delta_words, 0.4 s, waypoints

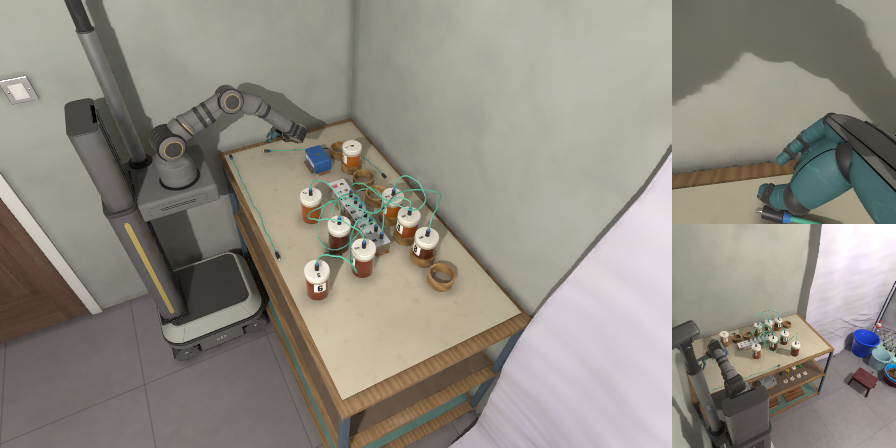R -297 1105 1550, -76 65 6, 2 -6 100, 14, tips 13 21 104, 13 58 105, 5 37 62. Base. Camera 1187, 0 73 68, 100 0 0

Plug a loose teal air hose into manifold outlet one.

R left 2 down 68 near 1 ccw 6 close 1t500500500i501500500m499500500
